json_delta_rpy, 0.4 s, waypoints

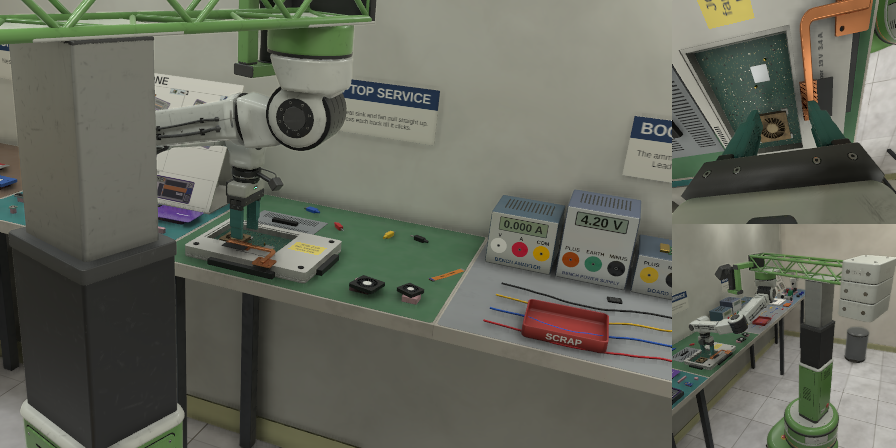R 555 373 60, -1 0 -100, -96 -29 1, 65. Base. Camera -597 -801 696, 74 58 -35, 63 -77 6

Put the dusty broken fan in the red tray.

{"arm": {"position": {"x": 14.9, "y": 47.6, "z": -12.6}, "rotation": {"roll": 0.2, "pitch": -0.2, "yaw": 0.0}}, "base": {"forward": 0.2, "left": -0.1, "turn_left": 0.0}}
